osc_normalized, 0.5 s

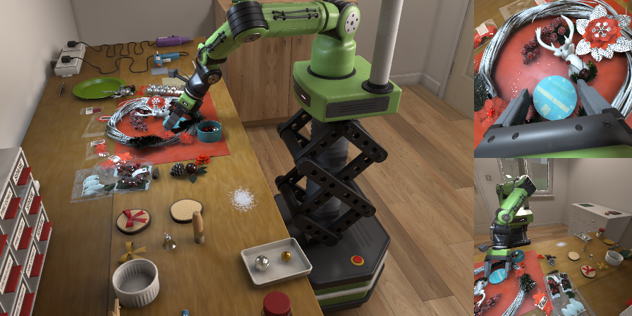R 527 -85 29, 55 -24 -80, -39 -92 0, 87. Camera 545 1177 708, -15 -81 -56, -98 19 -2

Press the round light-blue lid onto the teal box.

[0.003, 0.000, -0.002, 0.000, 0.000, 0.000, -0.50]
